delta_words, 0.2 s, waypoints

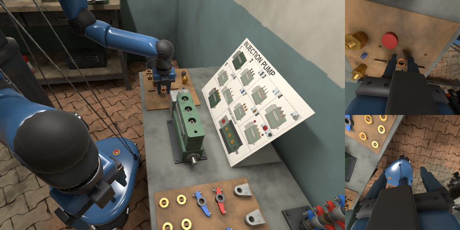R -136 409 123, 0 100 0, -56 0 -83, 94. L -26 567 672, -2 99 12, -98 0 -17, 33. Base. Camera 590, 2 74 67, 100 -3 0

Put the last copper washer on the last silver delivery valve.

R right 0 L down 4 tipaway 0 B500500500
